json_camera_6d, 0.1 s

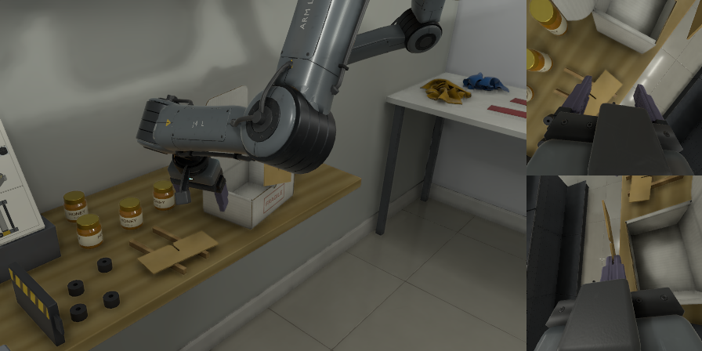R 58 -44 1203, -25 93 -26, -84 -7 54, 1. L -127 52 1064, 9 61 79, 95 18 -24, 78. Base. Camera 660, 3 -89 -46
{"right": {"position": [0.058, -0.044, 1.203], "rotation": [-0.487, -0.356, -0.797, -0.837, -0.068, 0.542], "gripper": 0.001}, "left": {"position": [-0.127, 0.052, 1.064], "rotation": [0.288, -0.774, 0.563, 0.954, 0.180, -0.241], "gripper": 0.078}, "base": [0.000, 0.000, 0.000]}

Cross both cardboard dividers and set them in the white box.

{"right": {"position": [0.058, -0.043, 1.202], "rotation": [-0.488, -0.357, -0.796, -0.837, -0.066, 0.543], "gripper": 0.000}, "left": {"position": [-0.131, 0.071, 1.076], "rotation": [0.480, -0.659, 0.579, 0.870, 0.269, -0.414], "gripper": 0.078}, "base": [0.000, 0.000, 0.000]}
